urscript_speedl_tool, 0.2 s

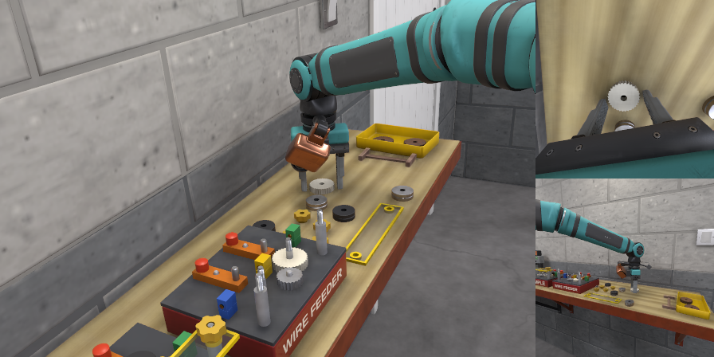R 71 453 931, 0 100 0, 100 0 -3, 62. Camera 1350, -4 42 91, 100 9 0

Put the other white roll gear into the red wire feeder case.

speedl(in_tool([0.001, 0.001, 0.001, 0.00, 0.00, 0.00]), a=5)
rq_move(204)
